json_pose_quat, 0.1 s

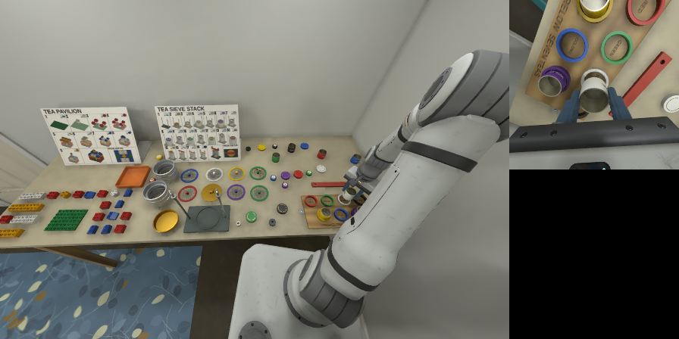R 442 -198 89, 0 0 -100, 68 73 0, 42. Base. Head 8 51. Camera -3 162 731, 62 9 -78, 14 -99 0
{"arm": {"position": [0.442, -0.198, 0.089], "rotation": [0.002, -0.368, -0.930, 0.000], "gripper": 0.042}, "base": [0.000, 0.000, 0.000], "head": [0.145, 0.893]}

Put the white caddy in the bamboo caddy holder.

{"arm": {"position": [0.444, -0.198, 0.059], "rotation": [0.001, -0.368, -0.930, 0.000], "gripper": 0.032}}
